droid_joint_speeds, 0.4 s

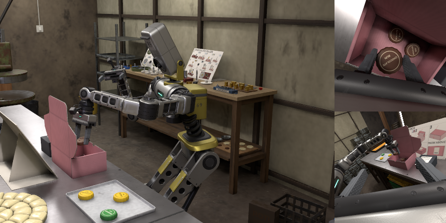R joints 25 36 34 127 -65 88 -6, 338 -231 314, 39 92 -7, 90 -40 -16, 110. L joints 97 42 -86 83 -99 95 72, 550 257 130, 20 12 -97, 52 -85 0, 57. Torso joints 287. Base. Camera 674 1996 703, -28 -93 -25, -96 29 0

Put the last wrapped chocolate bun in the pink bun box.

[0.00, 0.00, 0.00, 0.00, 0.00, 0.00, 0.00, 0.00, -0.09, 0.04, -0.02, 0.06, -0.05, -0.08, 0.03, 0.51, 0.000, 0.000, 0.000, 0.000]
